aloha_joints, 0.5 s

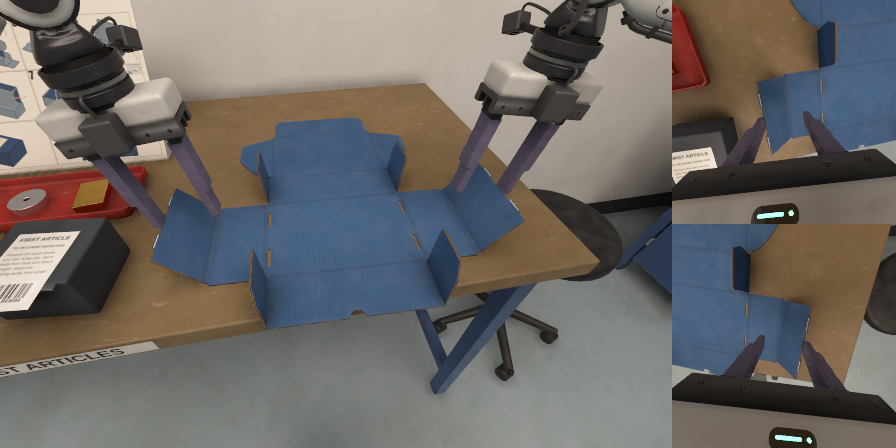R joints 106 51 -95 87 -74 94 -145, 500 -276 78, -1 14 -99, 3 -99 -14, 71. L joints 98 41 -82 94 101 -96 57, 484 172 77, 1 -14 -99, 4 -99 14, 72. Torso joints 204. Base. Head -6 46. Camera 149 -8 375, 69 -7 -72, -10 -99 0
[1.707, 0.719, -1.433, 1.633, 1.769, -1.675, 0.987, 0.56, 1.854, 0.894, -1.653, 1.521, -1.285, 1.642, -2.522, 0.55, 0.204, 0.000, 0.000, 0.000, -0.105, 0.803]

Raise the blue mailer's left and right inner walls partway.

[1.728, 0.621, -1.389, 1.583, 1.814, -1.664, 1.046, 0.55, 1.889, 0.829, -1.630, 1.523, -1.202, 1.623, -2.450, 0.54, 0.203, 0.000, 0.000, 0.000, -0.108, 0.802]
